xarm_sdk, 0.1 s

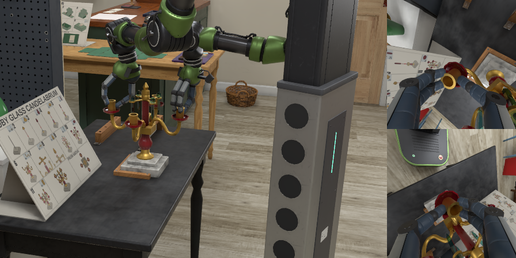R 368 -85 963, 1 44 -90, -7 90 44, 20, tips 0 -18 145, 12 19 146, -12 18 146. L 583 -2 963, 29 28 -92, -66 -63 -40, 20, tips 0 19 144, 12 -19 147, -12 -18 146. Base. Camera -648 1371 1491, 52 -79 -32, -83 -56 3
right.set_servo_cartesian([368.1, -85.5, 963.0, 153.8, 2.0, -176.7])
right.set_gripper_position(132)
right.move_thumb(0.0, -18.2, 144.5)
right.move_index(11.5, 18.9, 146.3)
right.move_middle(-11.5, 18.0, 146.3)
left.set_servo_cartesian([582.5, -1.5, 963.3, -156.3, 0.4, -46.4])
left.set_gripper_position(137)
left.move_thumb(0.0, 19.0, 144.2)
left.move_index(11.5, -18.8, 146.5)
left.move_middle(-11.5, -18.0, 146.0)
base.move(0.0, 0.0, 0.0)

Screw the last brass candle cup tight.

right.set_servo_cartesian([366.0, -85.1, 962.6, 153.1, 0.8, -213.0])
right.set_gripper_position(32)
right.move_thumb(0.0, -9.2, 141.7)
right.move_index(11.5, 10.3, 143.6)
right.move_middle(-11.5, 10.4, 143.5)
left.set_servo_cartesian([581.3, 0.4, 962.7, -156.7, -0.2, -82.4])
left.set_gripper_position(38)
left.move_thumb(0.0, 11.2, 141.5)
left.move_index(11.5, -9.6, 143.8)
left.move_middle(-11.5, -12.1, 143.9)
base.move(-0.1, 0.1, 0.0)
